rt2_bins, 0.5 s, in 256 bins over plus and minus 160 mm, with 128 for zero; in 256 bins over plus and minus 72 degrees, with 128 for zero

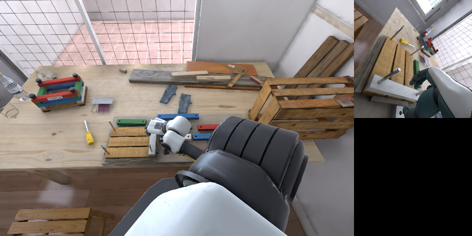R 371 -299 105, 22 -15 -97, 92 35 15, 49, tips 15 15 124, 24 79 126, 6 79 126, -10 41 63, -22 40 58. Base. Head -51 54. Camera 36 -61 793, 37 -45 -81, -77 -64 0

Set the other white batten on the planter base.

0 114 108 128 153 130 81 125 128 128 128 128 128 128 128 128 128 128 127 130 129 128 129 128 128 128 128 128
